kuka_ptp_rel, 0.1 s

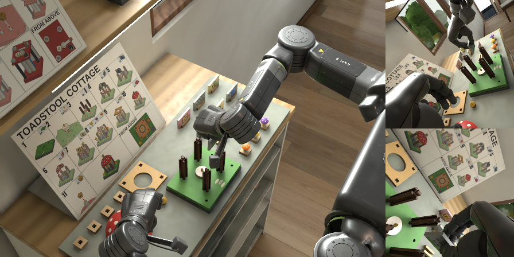R joints 93 13 -89 108 53 -114 78, 441 -43 1018, 1 -43 -90, 100 0 1, 2, tips 15 37 125, 23 54 125, 7 54 126, -10 41 58, -22 41 52. L joints 82 78 -78 109 126 -50 -48, 428 254 1042, 13 -28 -95, -40 86 -31, 30, tips 14 -24 124, 24 -69 125, 6 -69 125, -10 -40 66, -21 -39 59. Torso joints 310. Base. Camera 41 686 2014, 35 -55 -76, -84 -54 0

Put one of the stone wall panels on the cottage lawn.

R: PTP_REL {A1 2.88, A2 -2.27, A3 -2.44, A4 -4.30, A5 2.43, A6 3.29, A7 -0.53}
R: GRIP(0.2)
L: GRIP(29.9)
